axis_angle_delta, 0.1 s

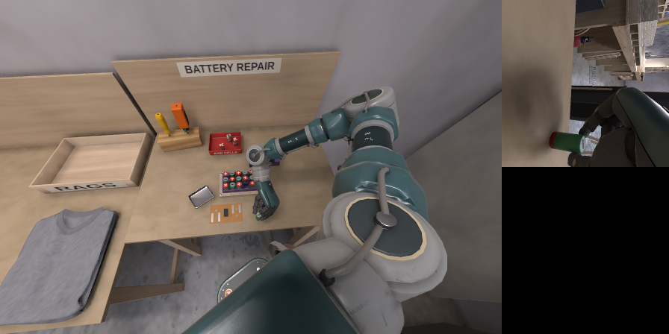R 253 -182 43, -17 63 -76, -97 -26 0, 12, tips 16 27 124, 15 62 126, 7 45 63, -10 43 56, -22 42 51. Base. Head -35 56. Camera 111 -46 651, 46 -31 -83, -57 -82 0

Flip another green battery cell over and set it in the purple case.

position: -0.1 0.1 0.5; rotation: -0.96 -0.26 0.00 16.3; gripper: 1.5; thumb: 0.0 -0.2 0.0; index: 0.0 0.3 0.0; middle: 0.0 0.0 0.0; ring: 0.0 0.0 0.0; little: 0.0 0.0 0.0
base: 0.0 0.0 0.0
head: 0.2 0.0
